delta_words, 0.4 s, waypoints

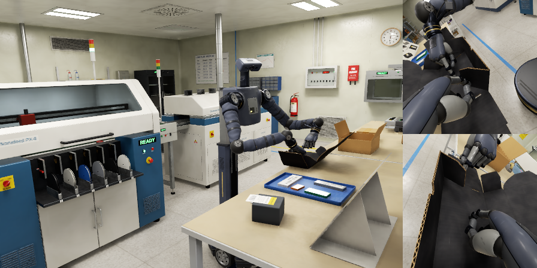R 608 568 1853, -1 100 0, 92 0 38, 0, tips 33 78 94, 29 110 121, 5 40 64, -10 37 58, -22 37 54. L 736 536 2036, -7 100 4, 65 2 76, 0, tips 33 -78 94, 28 -108 122, 5 -40 64, -10 -37 59, -22 -37 55. Base. Camera 1428, -1 19 98, 100 3 0

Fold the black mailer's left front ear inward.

R left 3 down 10 tipnear 1 tipleft 3t500500500i498494502m500500500r500500500l500500500 L left 10 down 3 near 5 tipaway 2 cw 2t500500501i500496499m500500500r500500500l500500500 B500500500
